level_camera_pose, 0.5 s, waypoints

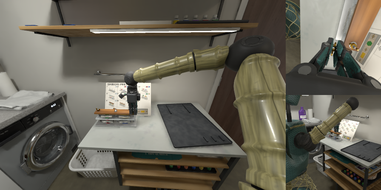R -65 381 545, 0 100 0, 9 0 100, 12. Base. Camera 539, 0 43 91, 100 0 0
R484595386500600500509500600012 B500500500

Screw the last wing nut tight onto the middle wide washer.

R450589397499600500462499593007
